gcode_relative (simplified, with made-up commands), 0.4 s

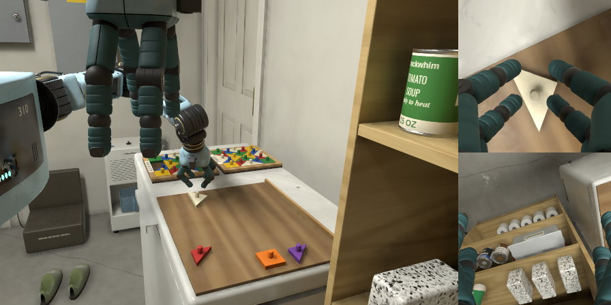R 406 -267 399, 0 0 -100, 0 100 0, 112, tips 19 -66 131, 19 66 131, -19 66 131, -19 -66 131. L 418 352 70, 4 42 -90, 99 -11 0, 23, tips 19 19 131, 19 -19 131, -19 -20 131, -19 20 131. Base. Camera 474 -575 473, 4 95 -32, 100 -3 2

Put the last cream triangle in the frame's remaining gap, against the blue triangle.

T2 G91 G1 X-0.8 Y0.2 Z-19.0
